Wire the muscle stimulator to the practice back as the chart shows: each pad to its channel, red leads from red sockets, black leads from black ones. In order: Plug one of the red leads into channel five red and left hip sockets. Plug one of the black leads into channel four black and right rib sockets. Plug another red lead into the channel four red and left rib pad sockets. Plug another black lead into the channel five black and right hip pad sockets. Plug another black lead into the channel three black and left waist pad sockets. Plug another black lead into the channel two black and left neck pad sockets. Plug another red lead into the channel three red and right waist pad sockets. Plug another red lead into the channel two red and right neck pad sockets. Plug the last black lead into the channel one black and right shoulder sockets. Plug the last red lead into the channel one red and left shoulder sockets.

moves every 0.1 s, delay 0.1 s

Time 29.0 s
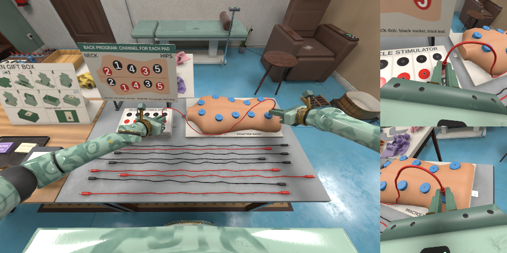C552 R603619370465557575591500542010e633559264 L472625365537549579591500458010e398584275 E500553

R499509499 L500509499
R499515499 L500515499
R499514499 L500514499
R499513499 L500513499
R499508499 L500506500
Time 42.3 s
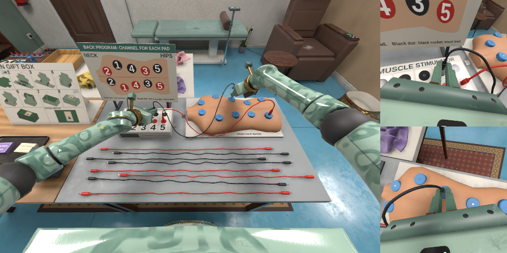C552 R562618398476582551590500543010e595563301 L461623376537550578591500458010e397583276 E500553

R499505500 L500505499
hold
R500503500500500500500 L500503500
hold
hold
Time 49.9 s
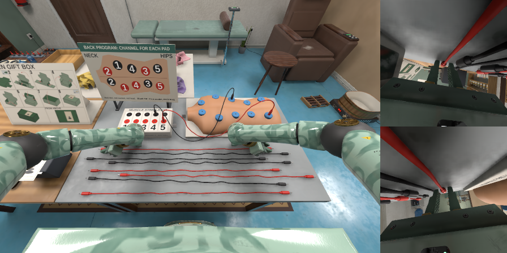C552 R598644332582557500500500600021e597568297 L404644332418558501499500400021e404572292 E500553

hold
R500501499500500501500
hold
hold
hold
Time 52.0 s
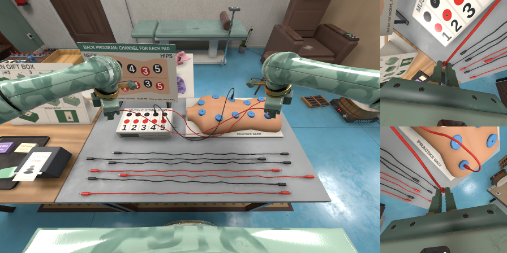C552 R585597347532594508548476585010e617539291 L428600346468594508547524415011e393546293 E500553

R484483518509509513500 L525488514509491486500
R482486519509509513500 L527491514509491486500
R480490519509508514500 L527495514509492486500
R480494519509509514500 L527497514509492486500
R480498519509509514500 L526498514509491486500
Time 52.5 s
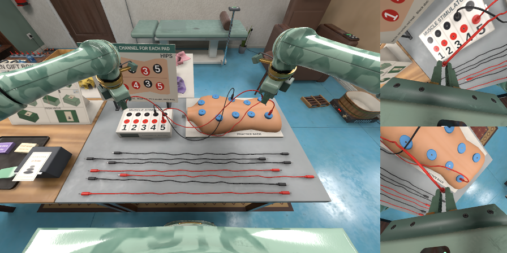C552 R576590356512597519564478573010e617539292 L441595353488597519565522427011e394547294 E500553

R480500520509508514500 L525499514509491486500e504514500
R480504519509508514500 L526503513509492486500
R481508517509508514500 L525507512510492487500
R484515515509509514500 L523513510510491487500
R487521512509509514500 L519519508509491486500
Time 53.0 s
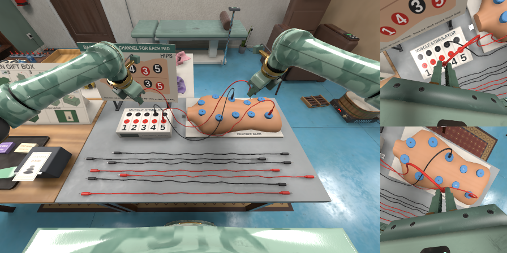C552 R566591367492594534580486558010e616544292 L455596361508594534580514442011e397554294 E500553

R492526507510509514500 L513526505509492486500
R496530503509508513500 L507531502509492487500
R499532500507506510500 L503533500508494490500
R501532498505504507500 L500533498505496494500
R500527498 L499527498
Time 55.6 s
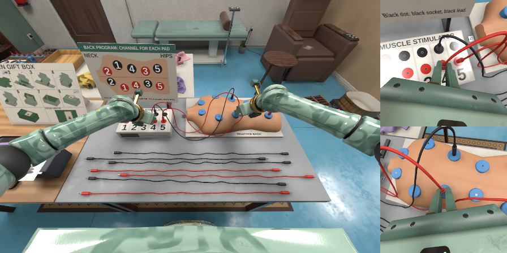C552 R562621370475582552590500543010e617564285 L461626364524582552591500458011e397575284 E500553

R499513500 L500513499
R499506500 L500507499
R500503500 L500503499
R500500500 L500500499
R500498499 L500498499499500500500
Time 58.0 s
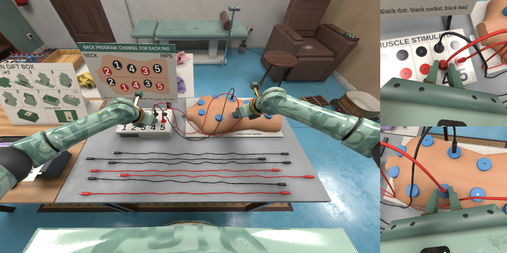C552 R562623370476582552590500543024e617565284 L461628364525582552591499458025e397575283 E500553

R506475488 L495476487499500501500
R509463482499500499500 L492464482499501502500
R511457479497498497500 L491459480498503503500
R510462481494495492500 L492465483494505508500
R508470484492492488500 L494476487491508512500
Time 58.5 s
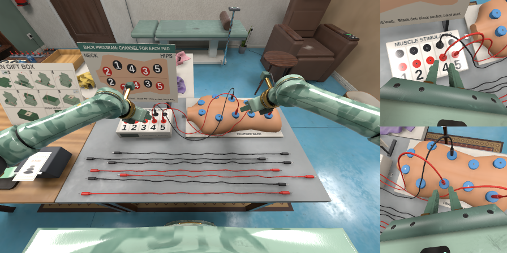C552 R566606362477584550590498544024e624557280 L457612356523584550590502456025e390568281 E500553

R510478485491491486500 L494482490490509514500
R514484484490491485500 L492485488490509515500
R517488482490490485500 L490487486490509515500
R518492482490490485500 L488491485490510514500
R520496482490491485500 L486494485490510514500
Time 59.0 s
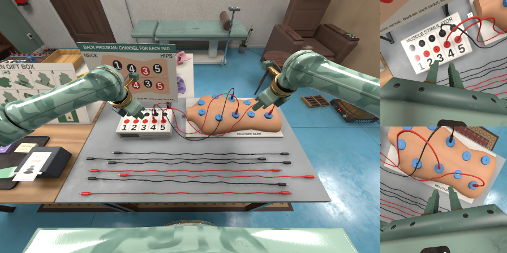C552 R574596352496595531577483562024e625547282 L452603348504595531577517438025e391557288 E500553

R520499482490491485500 L486497485490509515500
R521501482490491486500 L486500485491509515500
R521503482490491485500 L485502485491509515500
R520506483490491485500 L485505486490509515500
R519509484490491485500 L486509487490509515500
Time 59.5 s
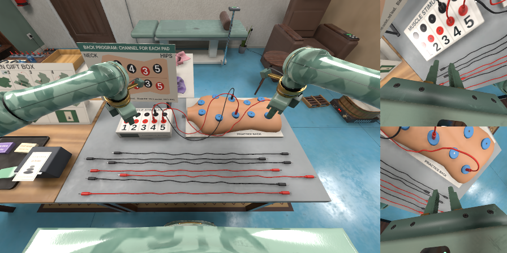C552 R584597343516597516562477575024e625543283 L444603341484597517561524424025e392553291 E500553

R518512485491491485500 L488512488490509514500
R517514485491491485500 L489513489491509514500
R516517486491491486500 L489514489491509515500
R515519488491491486500 L491515490491509515500
R514521489490491485500 L491516491491509514500
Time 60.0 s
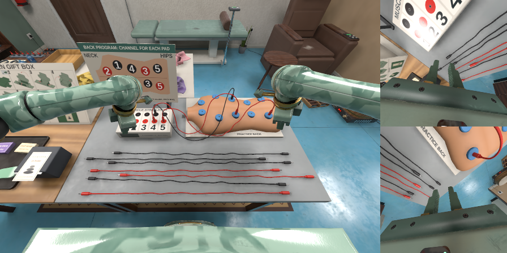C552 R593605335540592504542478588024e624544284 L438611335460591506540523411025e397552295 E500553

R512521490491491485500 L492517492491509514500
R510522490491491486500 L493518493491509514500
R509523491491491486500 L494518493491509514500
R509524492491491485500 L494518493491509514500
R508523492491491485500 L494518494491509514500e522504510
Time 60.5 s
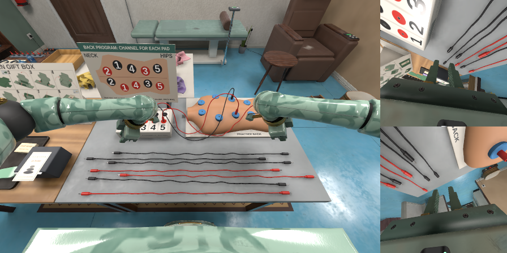C552 R599617330563578498521486597024e618550289 L434621331437578500519515403025e406555300 E500553

R508524492491491486500 L495519494491510514500e524502511
R508523492492492487500 L496518494492509514500e525503510
R508523492493493489500 L496517494493508512500e521508506
R507521493495494491500 L495516495494506509500
R505517494497496495500 L495515495497503505500
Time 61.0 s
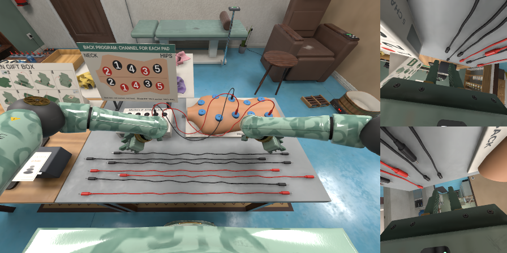C552 R604630327580560498504499600024e610559293 L431631328420560501500502400025e418558305 E500553

R504512496 L497512496499501502500
R502507497500500500500 L498506498
R501502499
hold
hold
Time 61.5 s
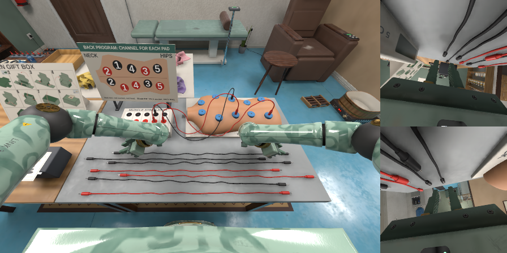C552 R606635325582557498502500600024e609563292 L430635327418557501499500400025e420562304 E500553

hold
R510503500500500500497 L490503499500501500497
R519508499 L480508498
R521513499 L477513498
R518515499 L480516498
R510513499 L488513499
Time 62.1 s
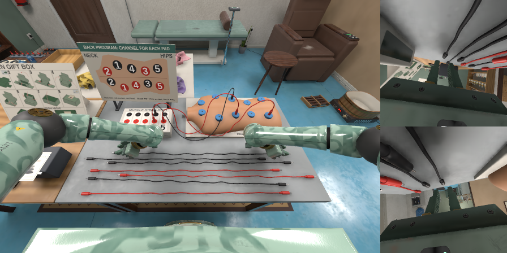C552 R612638325582557498502500600021e611565289 L423638327418557501498500400022e415565301 E500553

R503510500 L496509500
R500507500 L500507500
R500505500 L501506500
R500503499 L500503500
hold
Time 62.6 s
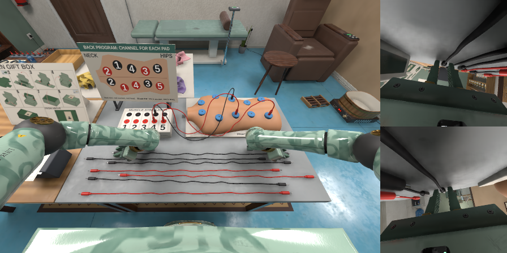C552 R615644325582557498502500600021e611567288 L420644327418557501498500400022e414569299 E500553

L500501499
R500502499500500501479 L500501499500500499478
hold
hold
hold
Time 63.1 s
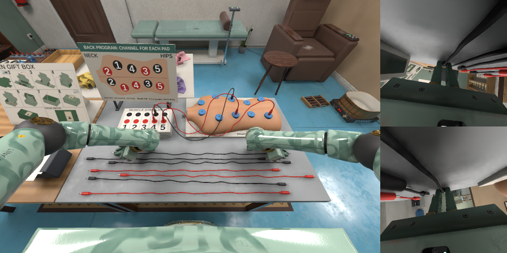C552 R615644325582557499502499600010e611568288 L420644327418558502498500400010e414569299 E500553

hold
hold
R499491504500501501500 L503493503
R498480509501502502500 L507483506501499498500
R497468515505505505500 L511472509503497494500
R497463516508509508500 L512467510504495490500
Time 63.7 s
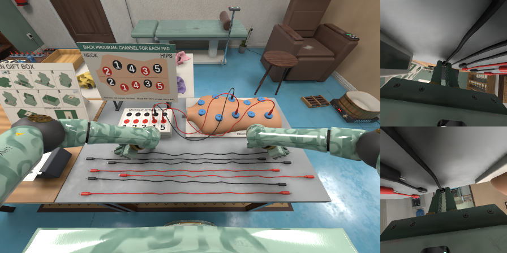C553 R614640327581559498503499600010e612565288 L422640328419559502498501400010e414566300 E500553

R497463516510511510500 L512466511504494488500
R498466516511511510500 L511467511505494487500e484479499
R498467516511511511500 L510468511506494486500
R497466515511511511500 L510469511506494486500
R498466516511511511500 L512470512505494487500
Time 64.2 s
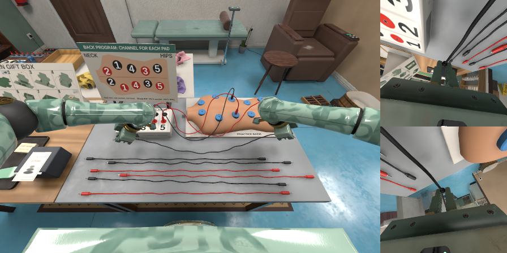C552 R612621336568573497523483596010e618553288 L428623334434576501509509401010e406553300 E500553

R498468517511511511500 L513472513505494487500
R498470519511511511500 L515473514505494486500
R497471521511511510500 L515474515506494486500
R496472523511511511500 L517476516506493486500
R496475525511511511500 L518480517506494486500
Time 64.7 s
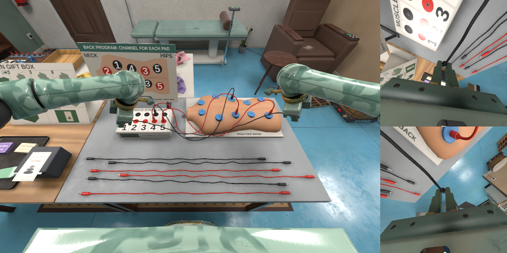C552 R611603346551586501547471583010e621545286 L436607341456590503523515404010e401545299 E500553

R496478527511511511500 L519482518506494486500
R495481528511510511500 L520485519506494486500
R494484529512510511500 L521488520506495486500
R494488530512511510500 L521490520506495486500
R495491531512511510500 L522493519506494486500
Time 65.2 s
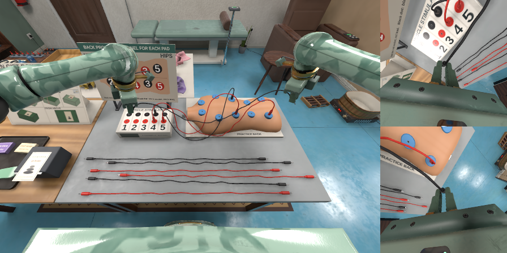C552 R609592361534594511569468565010e619541289 L446598351480598509538516409010e402543300 E500553

R494494532512511511500 L522496520506494486500
R494497531512511511500 L522498520506494486500
R494499531512510510500 L522499519506494486500
R494499531512510511500 L522499519507494486500
R495500531512511511500 L522501519507494486500
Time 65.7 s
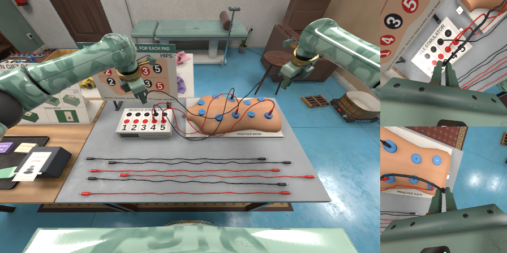C552 R606589378518595525586472542010e613542295 L458596362504598518552513416010e405547301 E500553

R495503530512511511500 L522505519507494486500
R494507529512511511500 L521509518506494486500
R495514526512511510500 L518515515506494486500
R496521522512511510500 L515522513507494486500
R498528514512510511500e503516495 L509528508507495486500
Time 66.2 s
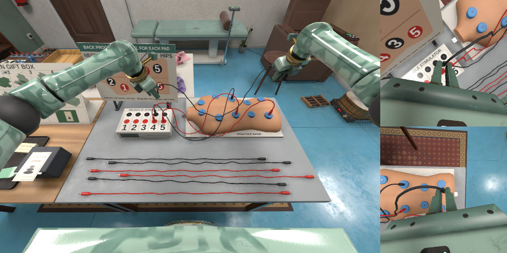C552 R603592395506590542597485518010e606546299 L470599372526592530564507424010e408555301 E500553

R500532507511510510500 L504533503506495487500
R501534501509508508500 L501533500504496491500
R500535498506505505500 L500531498503498495500
R500529498 L499524498
R500520499 L499517498
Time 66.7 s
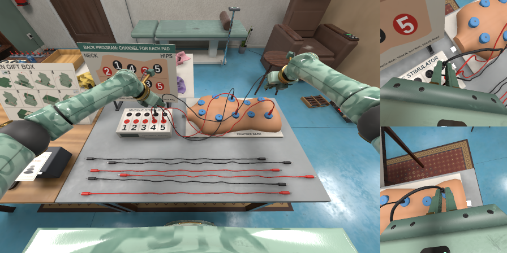C552 R603609399500582557600500501010e607555296 L472615375540582540571500429010e407568295 E500553

R500510499500500500500 L499510499
R499505499 L500506499
R500502499
hold
hold
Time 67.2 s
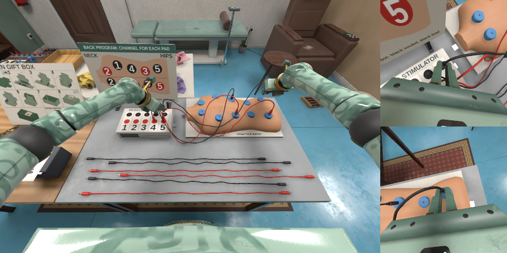C552 R603615399500582557600500500010e606558296 L472620375541582541571500429010e407570294 E500553

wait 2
R501503499 L499504500
R502506498 L498508500
R501508498 L498509500
R500507499 L499508500
R499508499 L499509500
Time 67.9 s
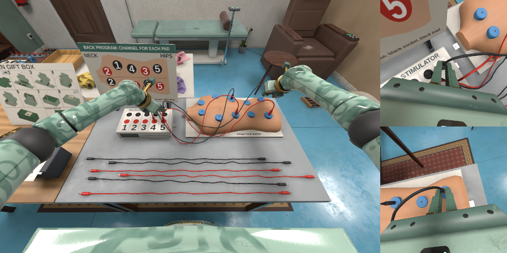C552 R603617398500582557600500500010e606559296 L472623375541582541571500429010e408571294 E500553

R500509499 L499510499
L500506499
R500503499
hold
L499503499499500500500
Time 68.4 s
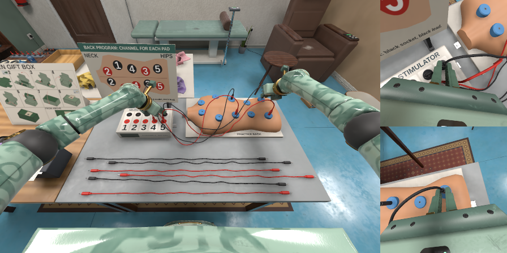C552 R603620399500582558600500500010e605561296 L472626376541582541571500429010e409573294 E500553

hold
hold
R500508499 L499509499
R500514499 L499515499
R500514499 L499514499
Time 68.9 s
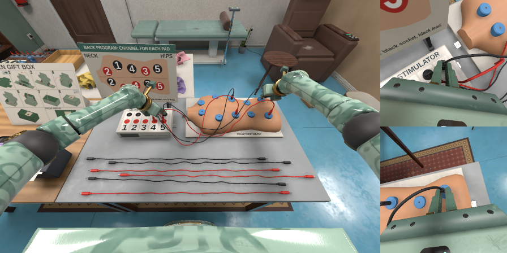C552 R603621399500581558600500500010e604561297 L472627376541581541571500429010e409573294 E500553

R500513499 L500514499
R500509499 L500510499
R500502499 L499503499
R500499499 L499500499
R500498499 L499498499
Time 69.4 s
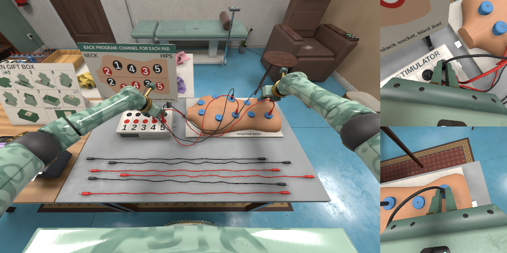C552 R603623398500581558600500500010e604562296 L472628375541581541571500429010e409574293 E500553

L499499499
R500499499 L499500499
R500500499
hold
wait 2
R500500499500500500513 L499501499500500500514
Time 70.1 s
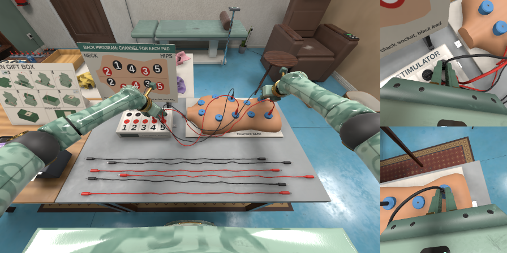C552 R603623398500582558600500500010e603562296 L472628375541582541571500429010e409574293 E500553

hold
hold
hold
R499497499 L499498499
R499488494 L496490496
R500477487 L492481493
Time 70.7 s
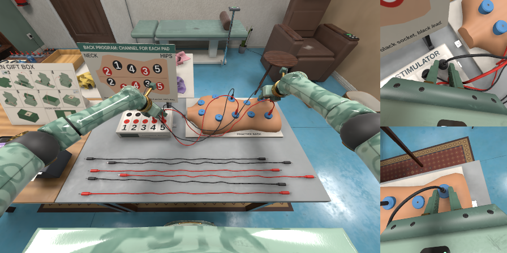C552 R603622398500582557600500501023e604562296 L472628375541582541571500429024e409574293 E500553

R501464480499500500500e532482483 L488469489
R501456476498498499500e532477482 L486461486500500501500
R500459477495494495500 L485460485498502505500
R499466480491491491500 L485463486496504509500
R497475481489490489500 L484471486495505511500
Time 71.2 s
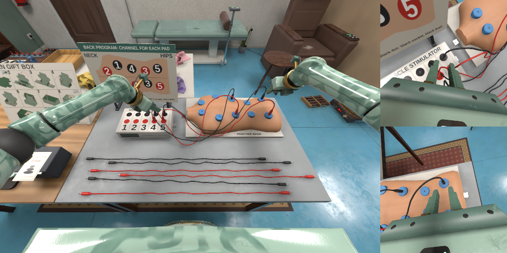C552 R603605388501584555600496504023e618553288 L466613369539583540570502429024e399566291 E500553

R495482478488489489500 L482479485494506513500
R493487475488489489500 L481485483493506514500
R492491474489489489500 L479490482493506514500
R490495473489489489500 L477494482494506514500
R489497473488489489500 L477496481494506514500
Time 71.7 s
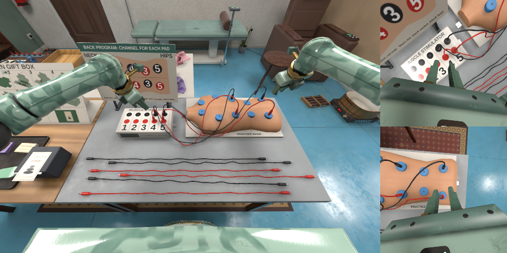C552 R600595374511592537593478528023e620545287 L454602360519595527560510421024e394555292 E500553

R490500473488489489500 L476498481494506514500
R489500473488489489500 L477500481494506514500
R489501473488489489500 L477501482493506514500
R489501473488489489500 L477501482493506514500
R489502473488489489500 L476500481494506514500
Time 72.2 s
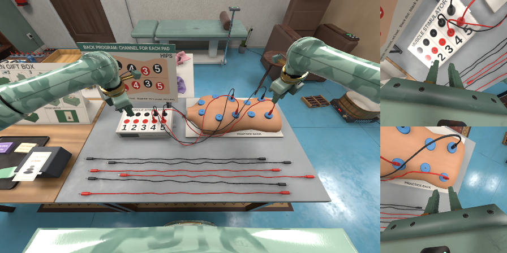C552 R595596361523595522581469549023e620543288 L443602351498599516549515414024e392550291 E500553

R489504473489489489500 L477501481494506514500
R489506474489489489500 L477502482494506514500
R490509475488489489500 L477505482494506514500
R490512476488489489500 L477508482494505514500
R490514477489489489500 L478510482494505514500
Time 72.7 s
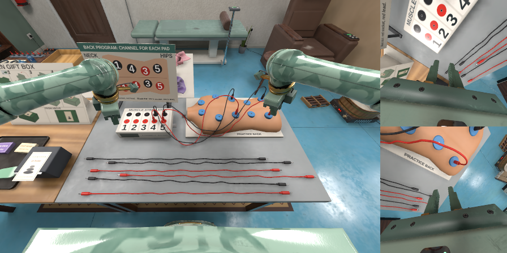C552 R589599347539592509562467571023e617542291 L430604341474596508534517408024e389547290 E500553

R491516478489489489500 L479511483494506514500
R492518479489489489500 L480514484494506515500
R492520481489490489500 L481516485494506514500
R492521482489490489500 L482518485494506514500
R493522483489489489500 L483519486494506514500
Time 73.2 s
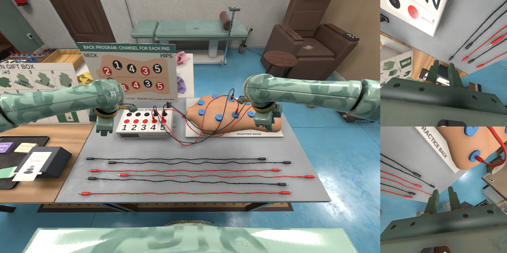C552 R584608336556583500539473588023e610544297 L418611333450587502520514403024e389549289 E500553

R494523484489489489500 L484519487494506514500
R494524485489490489500 L484520487494506514500
R494523485489490490500 L484521487494505514500
R494524485489489490500 L485522488495506514500
R494524485490489490500 L486522488495506513500
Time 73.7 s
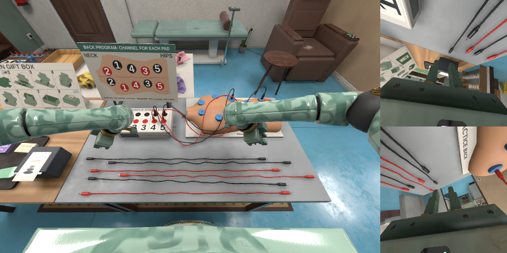C552 R581621328572569497517487598023e599551302 L409623326430571500507506400024e392554290 E500553

R494523485491491491500 L486521488496505511500
R494522486493493493500 L486520489497503508500
R495517489 L490515491
R497512491499499499500 L494510494499501501500
R499506495 L497504497
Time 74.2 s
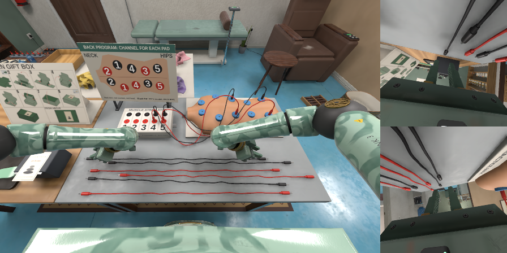C552 R578633320582557499501500600023e589560304 L402634320418558501499500400024e395562290 E500553

L499502498500500500500
hold
R500500500
hold
L500499500
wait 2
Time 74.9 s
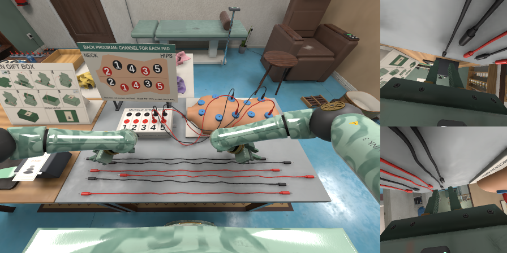C552 R578635319582557499501500600023e588561304 L401635319418557501498500400024e395562289 E500553

R510503500500499500494 L490503500500500500497
R519507499e517509490 L480507500
R521513499 L478512500
R517515499 L482515500
R510513500 L489513500
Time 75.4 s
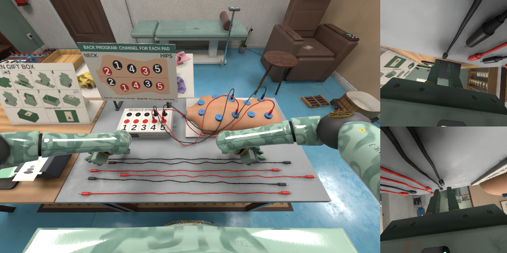C552 R585639320582557500500500600017e593565301 L394639320418557501499500400021e392564286 E500553

R503508501 L496508499
R500503503 L500503499
R500501504
R500501504 L500502500
R500503502 L500503500
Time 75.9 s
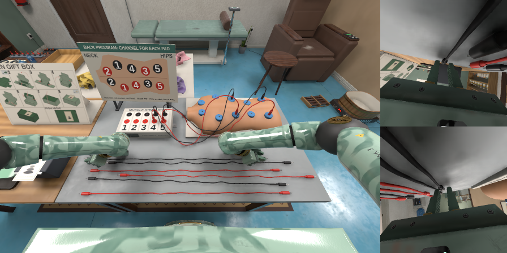C552 R586642321582557500500500600017e594568299 L392642320418558501499500400021e392566285 E500553

R499504500 L500503500
R500503499 L500503499
R500502499 L500502499
hold
hold
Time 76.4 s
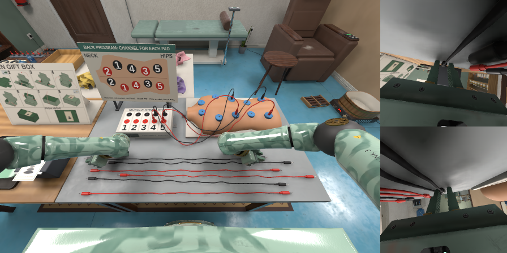C552 R586644321582557500500500600017e593569298 L392644320418557501499500400021e393567285 E500553

R500501500500500500482 L500501500500500500479
hold
R500501499
L500501500
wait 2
R500490502500500501500 L504491504500499499500
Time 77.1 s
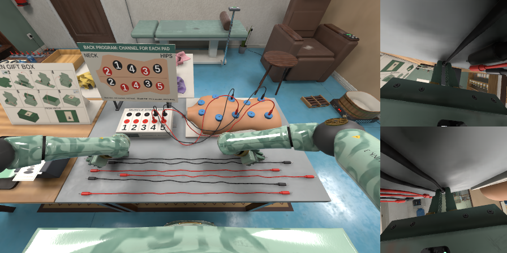C552 R586644321582557500500500600010e593569298 L392644320418557501499500400010e393567285 E500553

R499479506501501503500 L509481508501499497500
R499469510504504507500 L513470512504496494500
R499465511506507511500 L514464513507493490500
R499465511508509513500e524475496 L514462514508491487500
R500466511508510513500e524478493 L513464514508491487500
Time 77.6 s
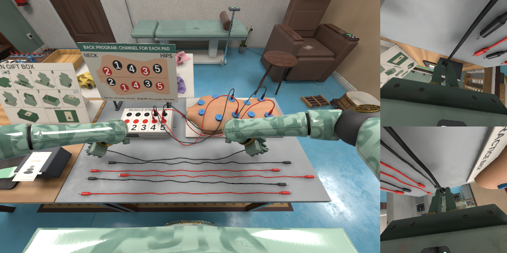C552 R586630326574567500507493600010e600559299 L398630325425567500506507400010e390560286 E500553

R500466511508509513500 L514465515509491486500
R500467511508509513500 L514467515509491486500
R500468511508509513500 L515468515508490486500
R500468512508509514500 L516470517508491486500
R500469513509509514500 L518472518509491487500
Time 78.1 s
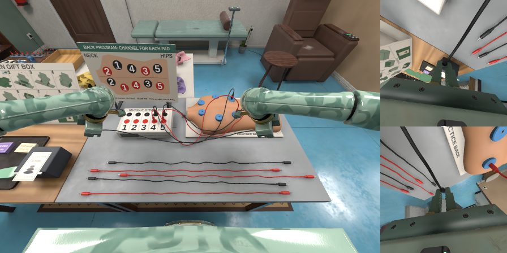C552 R585612332555584500527482595010e612548295 L406612333445584501526518405010e385549285 E500553

R500469515509509513500 L520474519509491487500
R500471517508508513500 L521477521509491486500
R499473519508508514500 L522481522509491486500
R499475522509509514500 L523484523509491486500
R499479524509509513500 L524488523509491486500
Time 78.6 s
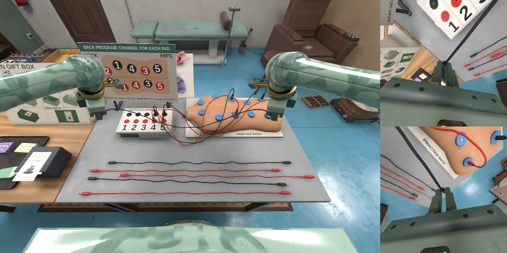C552 R585595342530595509549477584010e620540288 L418599346470595509549524416010e386543287 E500553

R498483526509509514500 L525491523509491486500
R497487527509509514500 L525495524509492486500
R497491528509508513500 L525497523510492486500
R497495529509508513500 L525498523510491486500
R497500529509509514500 L524499523509491486500
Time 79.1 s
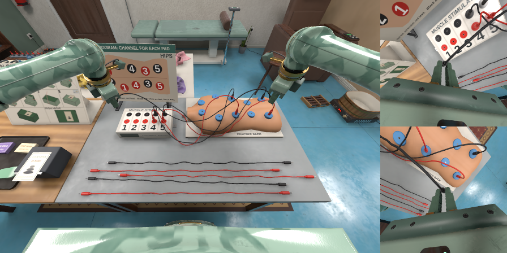C552 R584589356510597520566479572010e621541288 L431596357490597520567521429010e389544290 E500553

R497504528509509514500 L525500523509492487500
R497508527509508514500 L525501523510491487500
R498513524510508514500 L524505521510491486500
R499520519510509514500 L522511520510491486500
R500525513509509513500 L520518517510492486500
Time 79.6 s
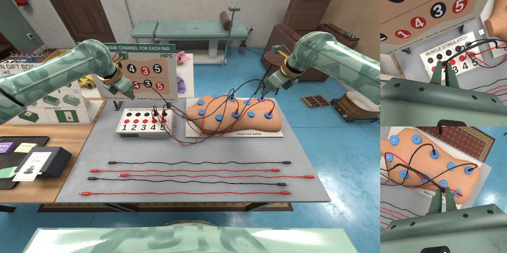C552 R583593371489593536581487557010e620547287 L444597370510593536582512444010e393549293 E500553

R501530507509509513500 L514527512510492486500
R502532501509508513500 L508534507509492487500
R501533498507506511500 L503536502507494490500
R501532498504504507500 L500534499504496494500
R500527498502502503500 L499528498502498498500
